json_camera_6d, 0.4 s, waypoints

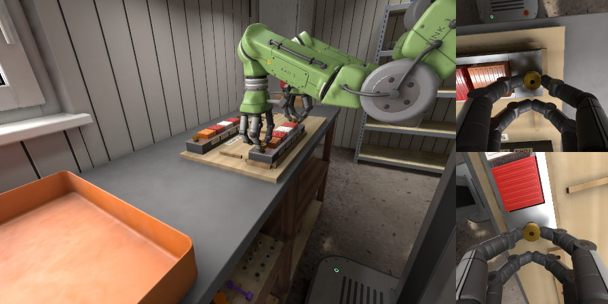R 274 -136 820, 7 91 41, -69 -25 68, 18, tips 18 -17 146, 18 17 146, -18 6 142, -18 -6 142. L 85 -27 603, 6 91 40, -64 34 -68, 18, tips 19 17 146, 18 -17 146, -18 -6 142, -18 6 142. Base. Camera 1152, -6 -91 -40
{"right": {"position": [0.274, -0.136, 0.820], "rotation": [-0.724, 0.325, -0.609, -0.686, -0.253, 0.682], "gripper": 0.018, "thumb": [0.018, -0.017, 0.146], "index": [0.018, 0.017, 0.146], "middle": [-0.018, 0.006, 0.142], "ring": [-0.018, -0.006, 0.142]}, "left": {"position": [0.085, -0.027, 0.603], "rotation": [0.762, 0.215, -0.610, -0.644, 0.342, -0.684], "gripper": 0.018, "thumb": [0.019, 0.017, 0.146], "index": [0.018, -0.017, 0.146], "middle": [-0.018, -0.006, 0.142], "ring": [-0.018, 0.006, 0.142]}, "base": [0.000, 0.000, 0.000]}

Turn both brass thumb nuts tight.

{"right": {"position": [0.272, -0.137, 0.821], "rotation": [-0.622, 0.350, -0.700, -0.781, -0.205, 0.591], "gripper": 0.019, "thumb": [0.018, -0.018, 0.146], "index": [0.018, 0.018, 0.146], "middle": [-0.018, 0.007, 0.143], "ring": [-0.018, -0.007, 0.143]}, "left": {"position": [0.083, -0.026, 0.602], "rotation": [0.845, 0.164, -0.509, -0.531, 0.368, -0.763], "gripper": 0.019, "thumb": [0.019, 0.018, 0.147], "index": [0.018, -0.018, 0.146], "middle": [-0.018, -0.007, 0.143], "ring": [-0.018, 0.007, 0.142]}, "base": [0.000, 0.000, 0.000]}
